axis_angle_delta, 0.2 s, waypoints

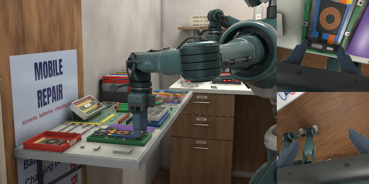R 346 -348 1101, 1 0 -100, 0 -100 0, 110. L 327 374 937, 0 0 -100, 26 -97 0, 65. Base. Camera -188 1239 1230, 51 -84 -17, -86 -52 -1

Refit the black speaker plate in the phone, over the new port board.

right position: 0.0 0.0 0.0; rotation: -0.21 0.97 -0.09 0.7
left position: 0.0 0.0 -0.8; rotation: -0.07 -0.30 0.95 0.8; gripper: 5.4
base: 0.1 0.0 0.0
